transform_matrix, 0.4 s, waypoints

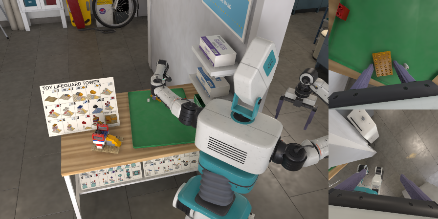R 330 -174 303, 0 0 -100, 0 -100 0, 128. L 459 689 20, 2 12 -99, -99 15 0, 74. Base. Camera -912 -221 1246, 65 41 -64, 54 -84 2
right matrix: 1.000 0.001 0.000 0.330 0.001 -1.000 0.002 -0.174 0.000 -0.002 -1.000 0.303; gripper: 0.128
left matrix: -0.150 -0.989 0.016 0.459 -0.982 0.151 0.117 0.689 -0.118 0.002 -0.993 0.020; gripper: 0.074
base: 0.000 0.000 0.000

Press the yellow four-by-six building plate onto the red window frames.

left matrix: -0.159 -0.987 0.018 0.459 -0.980 0.160 0.116 0.688 -0.118 0.001 -0.993 0.018; gripper: 0.034
